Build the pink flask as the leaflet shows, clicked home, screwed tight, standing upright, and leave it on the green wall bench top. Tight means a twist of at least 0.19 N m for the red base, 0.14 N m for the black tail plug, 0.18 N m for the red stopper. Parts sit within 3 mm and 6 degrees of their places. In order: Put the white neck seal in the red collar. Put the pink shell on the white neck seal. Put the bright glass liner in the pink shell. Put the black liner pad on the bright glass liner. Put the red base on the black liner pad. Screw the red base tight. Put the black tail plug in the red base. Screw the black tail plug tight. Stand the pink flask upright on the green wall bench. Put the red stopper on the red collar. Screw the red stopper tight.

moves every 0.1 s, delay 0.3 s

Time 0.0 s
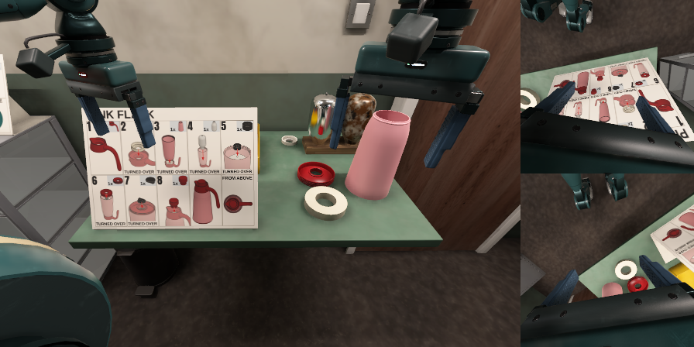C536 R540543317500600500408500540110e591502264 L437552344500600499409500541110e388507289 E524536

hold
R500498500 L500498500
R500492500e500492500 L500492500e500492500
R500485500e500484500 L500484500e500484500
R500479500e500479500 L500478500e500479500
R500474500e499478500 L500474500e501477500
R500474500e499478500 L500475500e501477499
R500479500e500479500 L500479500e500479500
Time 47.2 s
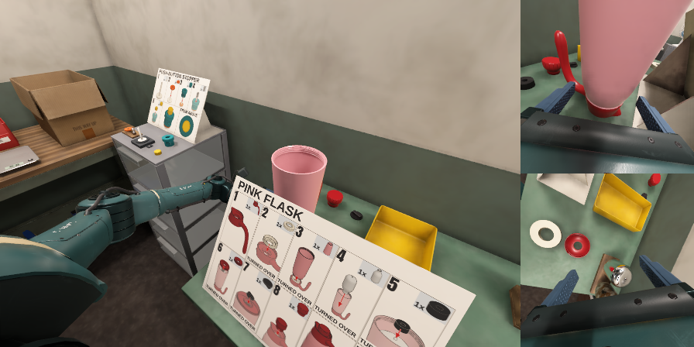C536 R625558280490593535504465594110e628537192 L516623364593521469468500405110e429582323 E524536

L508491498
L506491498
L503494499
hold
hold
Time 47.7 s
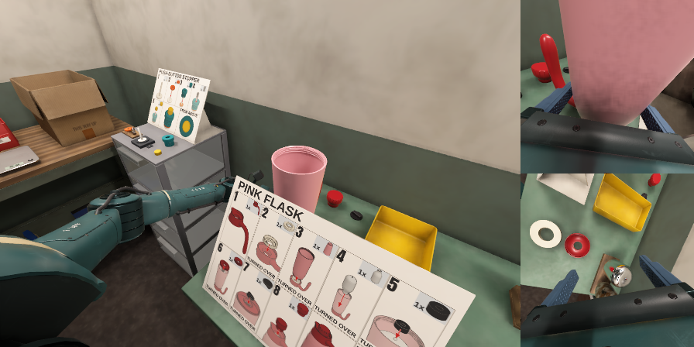C536 R625558280490593535504465594110e628537192 L527623361593521469468500405110e432582324 E524536

hold
hold
hold
L500501500
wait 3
L500500500501500500460
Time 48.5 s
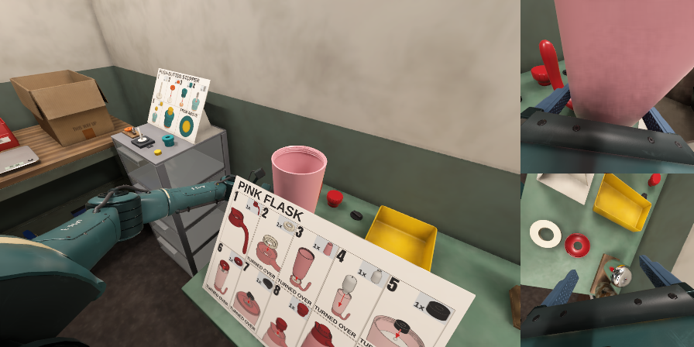C536 R625558280490593535504465594110e628537192 L528621360593521469468499405110e432582325 E524536

L500500500501500500460
L499500500500500500460
L499500500500500500490
L500500500500500500490
L500500500500500500490
hold
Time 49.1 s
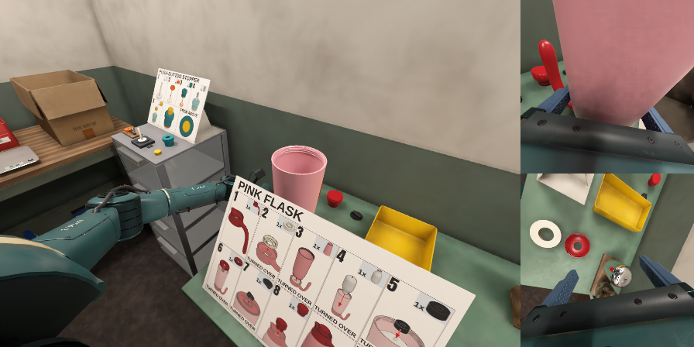C536 R625558280490593535504465594110e628537192 L528621360593521469468500405106e431582325 E524536

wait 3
L500498500
L501496500
L502497499500500501500
L504499498501500501500
L504500498501500501500
L504500497501500501500
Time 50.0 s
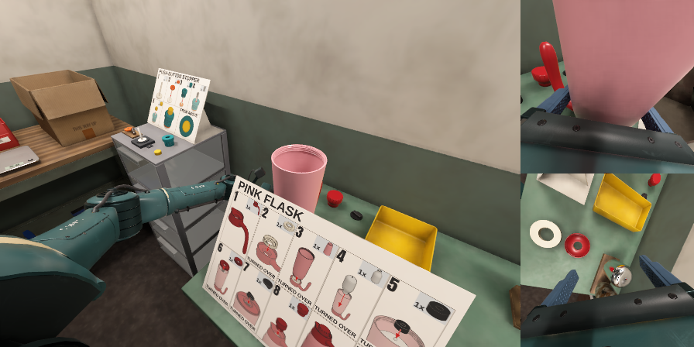C536 R625558280490593535504465594110e628537192 L528620360593521469468500405106e431581325 E524536

L503500498
hold
hold
hold
L500501500
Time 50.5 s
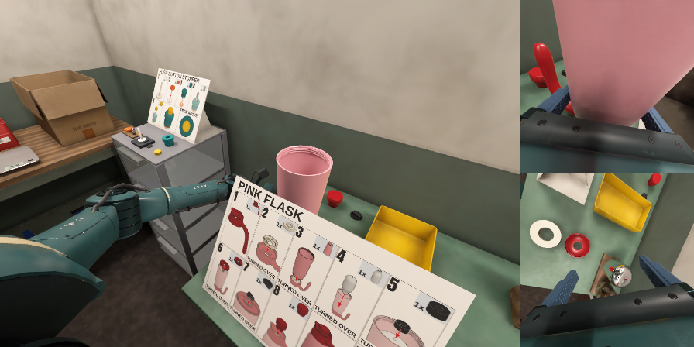C536 R625558280490593535504465594110e628537192 L530620359592523469468501405106e431581325 E524536

L500504500
L500505500
L500505500
L500505500
L500505500
L500505500
L500505500
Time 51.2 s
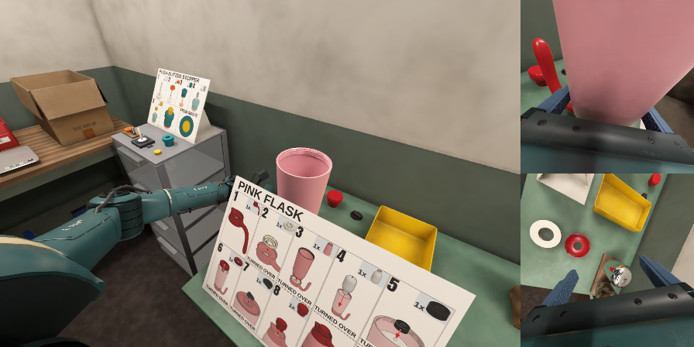C536 R625558280490593535504465594110e628537192 L530622359592523469468501405106e432582325 E524536

L500507500
L499500500
hold
hold
hold
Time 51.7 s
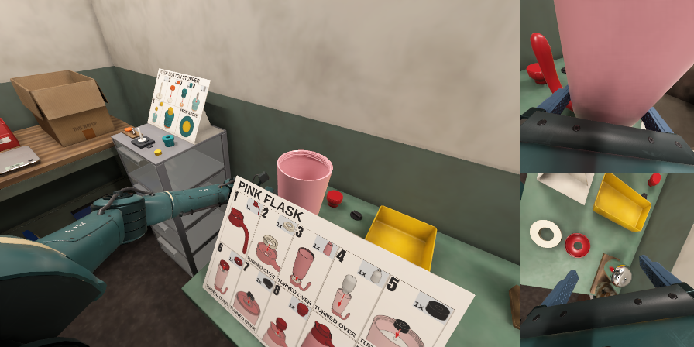C536 R625558280490593535504465594110e628537192 L530624359593522469468501405106e433583325 E524536

hold
hold
L500500500500500501510
hold
L498501501
L494503502
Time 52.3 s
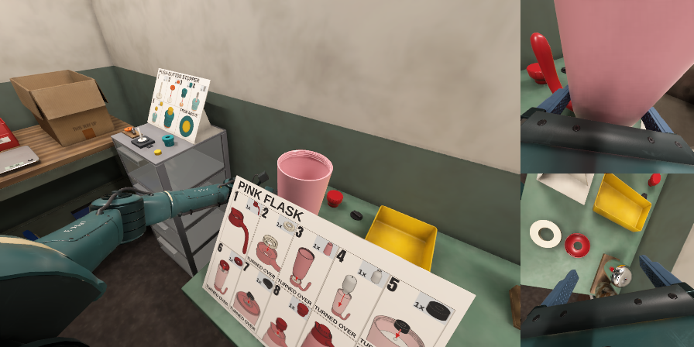C536 R625558280490593535504465594110e628537192 L530624359592523469468501405106e433583324 E524536

L489504503
L484504505
L478504507
L470504510
L466502511
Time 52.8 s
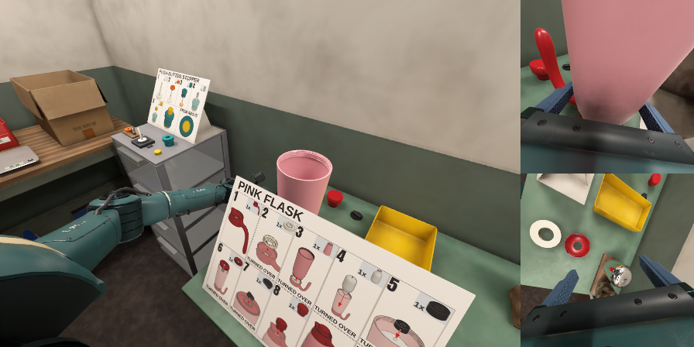C536 R625558280490593535504465594110e628537192 L526625360592523469468500405110e432583324 E524536

L470499509500500499500
L477490508
L482476509499500499500
L488461509499500498500
L493451508
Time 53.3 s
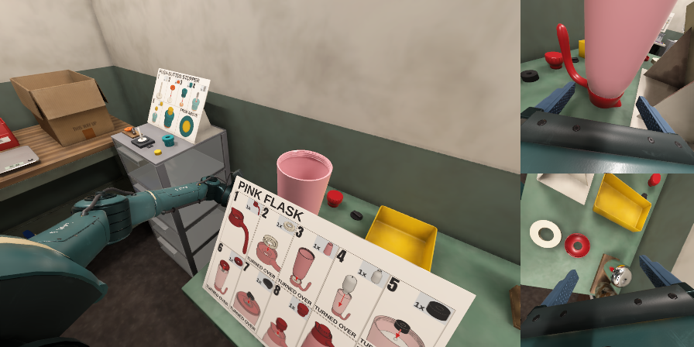C536 R625558280490593535504465594110e628537192 L512626365592523470469501405110e427582323 E524536

L497446507500501499500e486475505
L501446505500501499500e489475505
L505445504
L508445502499500498500
L513449498499500497500
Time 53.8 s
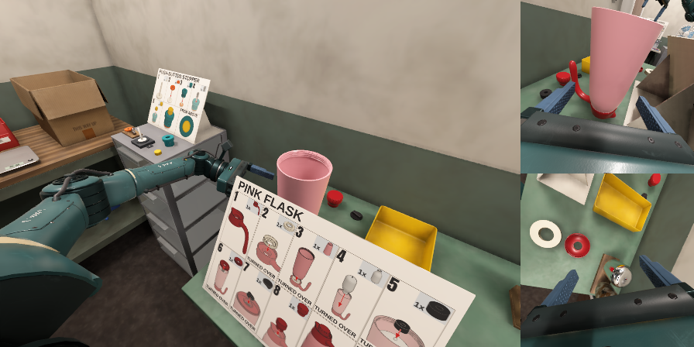C536 R625558280490593535504465594110e628537192 L506601370593521469468501405110e418572324 E524536

L520456493499501497500
L527465488499501497500
L534475483499501496500
L536484480498501495500e510501504
L533491481497501493500e512505504
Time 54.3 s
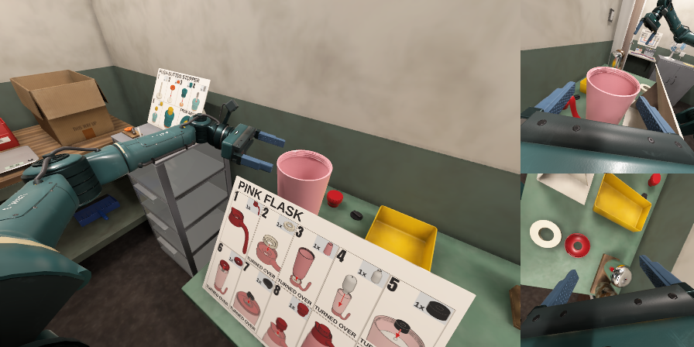C536 R625558280490593535504465594110e628537192 L514574368593517468467500406110e416563326 E524536

L524499486497501493500
L513509492498501495500
L503515498499501497500
L500515500
L500513500
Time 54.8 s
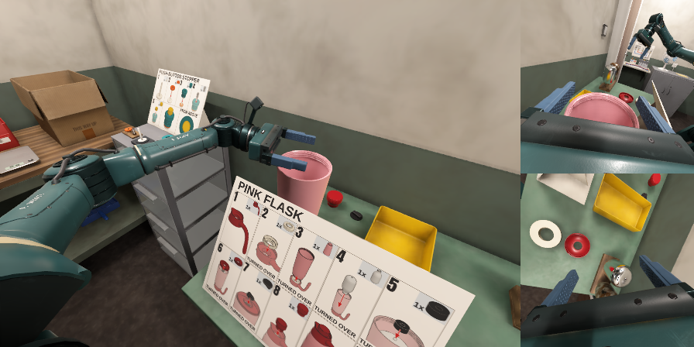C536 R625558280490593535504465594110e628537192 L530569359594506465465500406110e422564328 E524536

L500510500
L500511500
L500514500
L500518501
L500522501
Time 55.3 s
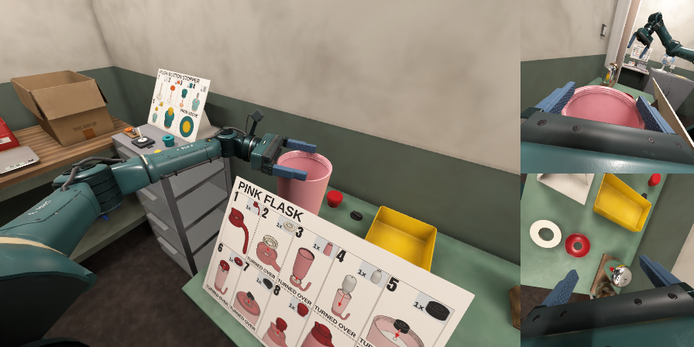C536 R625558280490593535504465594110e628537192 L530574359593503464464500407110e423569328 E524536

L500524500
hold
L501524501
hold
hold
L500526501
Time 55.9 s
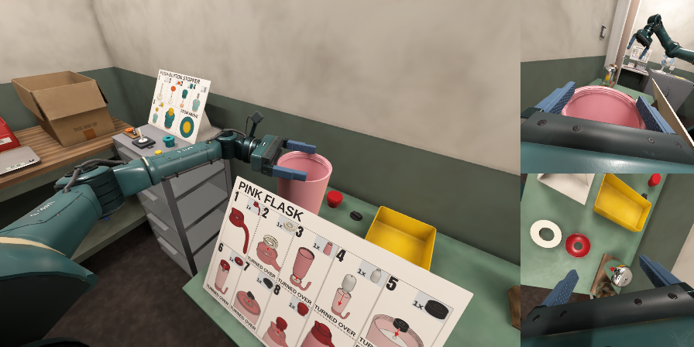C536 R626558280490593536504465593110e628537193 L530574360593501464464500407110e424570329 E524536

L500527501
L500529501
L501530501
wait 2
R508505508499500500460 L500521500
R516511514498499499460 L500511500
R525519520497498497460 L500498501
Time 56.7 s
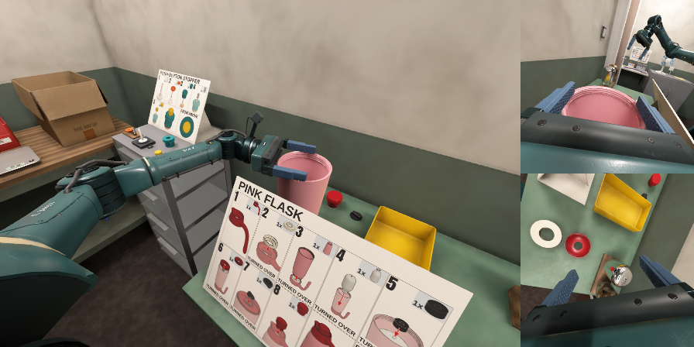C536 R626558280490593536504465593110e628537193 L530574360593501464464499407110e425570329 E524536

R533524524496497496460 L500483500
R538525524493496494460 L500469500502499501500
R541523523490494491460 L500466500504498504500e493475504
R543521521486491488460 L499467502508497512500
R543518519484489486460 L498470503513496520500
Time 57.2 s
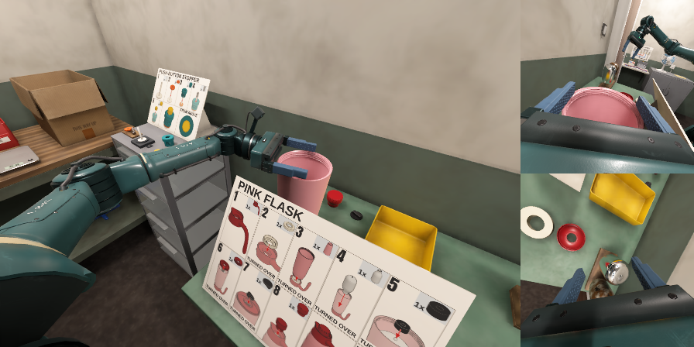C537 R636565287493595531500469595080e629535199 L530571359593504464464499407110e423567328 E524536

R534514514486491488500 L498479503515495524500
R523510509490493492500 L497491502515495525500
R512505504494496496500 L495504498515496526500
L495514492515497526500
L495520488515498526500
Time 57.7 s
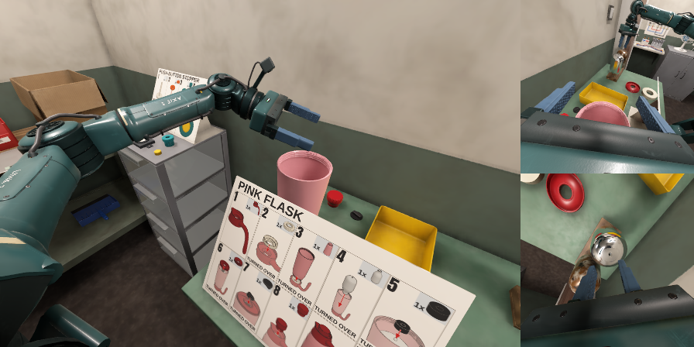C537 R657576298509599507481495598035e629529223 L530555360590535474469508405110e420547330 E524536

L495522488513498525500
L496517493510498519500e512479500
L497510497507499513500e509483499
Re499496499 L498504499503500507500
hold
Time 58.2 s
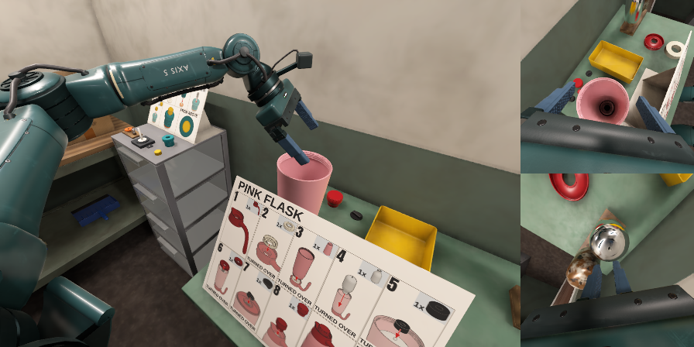C536 R660577299512599502477501597022e628529228 L527561356566575493468519407110e424531330 E524536

L500501500500500500500
L500501500
R500502500
R496509502
R492517504
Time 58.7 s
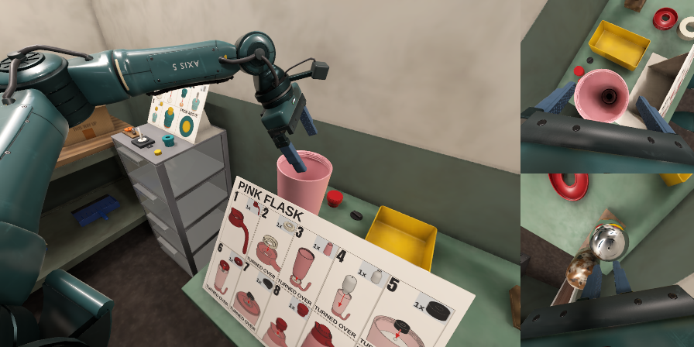C536 R660577299512599502477500597022e627528228 L526565355553585500466521408110e427526330 E524536

R492521504
R494521503
R496516502
R498511501
R500506500
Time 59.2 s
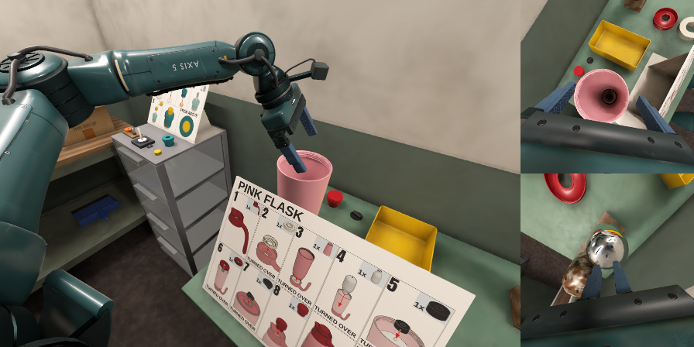C536 R658583301512599502478501597022e628530228 L526565355553585500466521408110e426526330 E524536

hold
hold
hold
R500501500
R500503500
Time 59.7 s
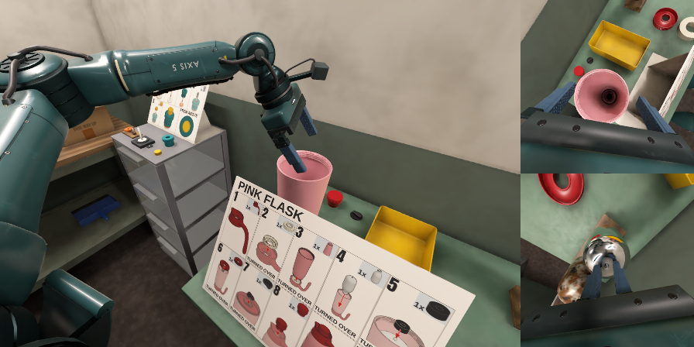C536 R657589301512599502478501597022e628532228 L526565355553585500466521408110e426526330 E524536

R500504500
R500504500
R499504500
R500500500
hold
hold
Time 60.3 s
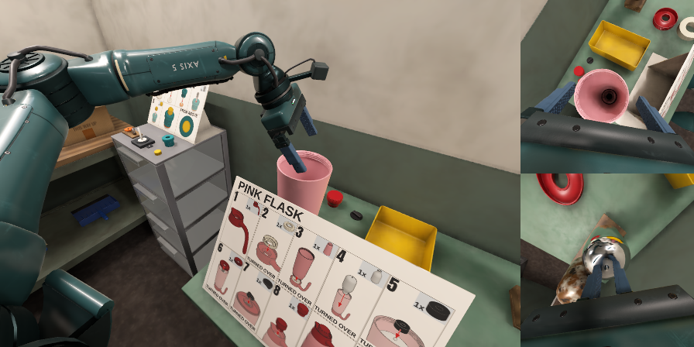C536 R657590301512599502478500597022e628532228 L526565355553585500466521408110e427526330 E524536

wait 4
R500500500500500500478
hold
hold
R500500500
hold
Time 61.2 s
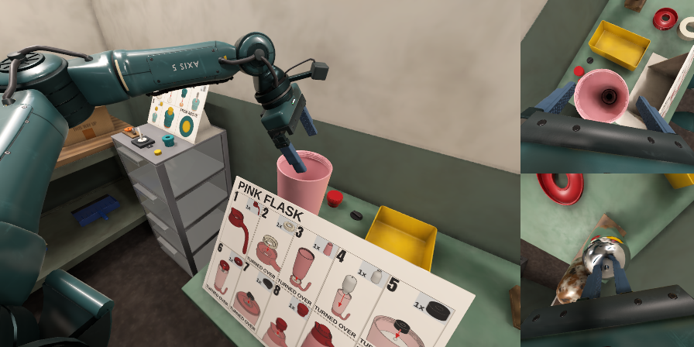C536 R657590301512599502478501597022e628532228 L526565355553585500466521408110e426526330 E524536

hold
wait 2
R500494500 L493499503499497501500
R500486500 L483497507497494503500
R499476501 L471495513495491505500
R497470501501499499500 L461494517495488506500
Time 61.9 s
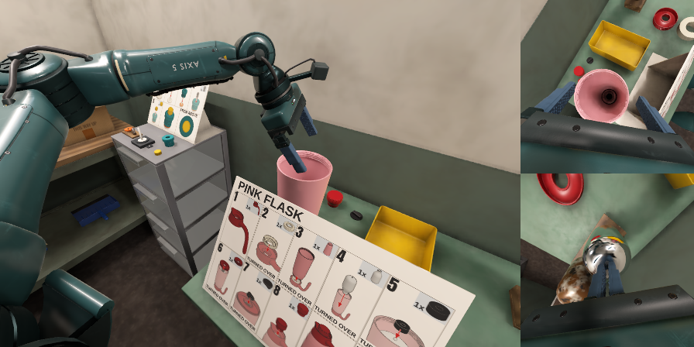C536 R657590301512599502478501597007e628532228 L526565355553585500466521408110e426526330 E524536

R490473503500493500500 L455494519495486507500
R481478505499486501500 L454493519494485507500
R471480508499485501500 L455494518493482508500e486493491
R463478510500487501500 L455495517494479509500
R459477510500488501500 L454495517495480509500
